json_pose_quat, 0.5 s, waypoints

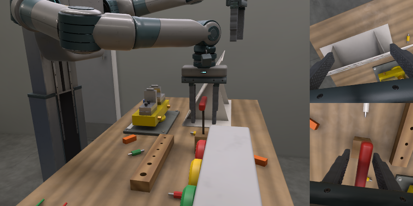R 686 -151 109, 0 0 -100, -98 -21 0, 52. L 707 218 338, 0 0 -100, 0 -100 0, 128. Base. Camera 915 -899 387, -45 85 -27, 89 46 -4
{"right": {"position": [0.686, -0.151, 0.109], "rotation": [0.001, 0.777, -0.629, -0.001], "gripper": 0.052}, "left": {"position": [0.707, 0.218, 0.338], "rotation": [0.000, -1.000, 0.000, 0.001], "gripper": 0.128}, "base": [0.000, 0.000, 0.000]}

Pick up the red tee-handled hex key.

{"right": {"position": [0.686, -0.150, 0.075], "rotation": [-0.001, 0.777, -0.629, 0.001]}, "left": {"position": [0.707, 0.219, 0.338], "rotation": [0.001, -1.000, -0.001, 0.001]}}
